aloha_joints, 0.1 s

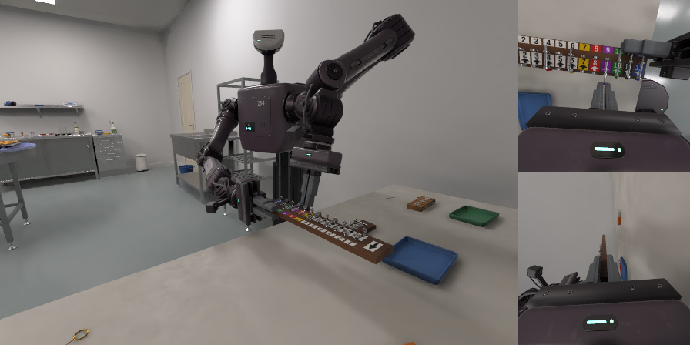R joints 43 -11 -71 60 -11 11 128, 468 382 83, 17 99 0, -5 1 -100, 12. L joints 7 126 -22 123 -46 17 -64, 398 431 102, 23 -3 -97, -15 -99 0, 2. Torso joints 680. Camera 849 722 295, -69 -69 -23, -70 71 -2
[0.123, 2.200, -0.385, 2.139, -0.806, 0.302, -1.125, 0.02, 0.755, -0.199, -1.231, 1.053, -0.198, 0.199, 2.233, 0.10, 0.680]

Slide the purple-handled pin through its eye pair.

[0.107, 2.194, -0.368, 2.131, -0.808, 0.299, -1.123, 0.04, 0.752, -0.198, -1.231, 1.053, -0.195, 0.204, 2.232, 0.00, 0.680]
